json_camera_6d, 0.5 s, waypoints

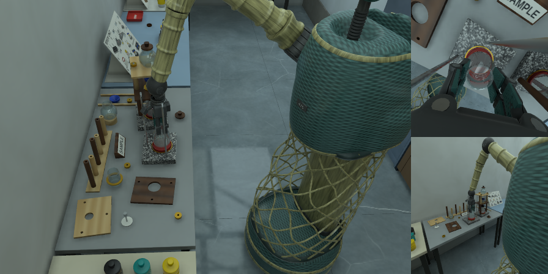R -208 -47 1607, -3 73 69, -31 -66 68, 49. Base. Camera 1972, 2 -72 -69
{"arm": {"position": [-0.208, -0.047, 1.607], "rotation": [-0.952, 0.193, -0.240, -0.306, -0.661, 0.685], "gripper": 0.049}, "base": [0.000, 0.000, 0.000]}

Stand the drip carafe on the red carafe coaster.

{"arm": {"position": [-0.209, -0.032, 1.618], "rotation": [-0.951, 0.193, -0.240, -0.307, -0.662, 0.683], "gripper": 0.037}, "base": [0.000, 0.000, 0.000]}
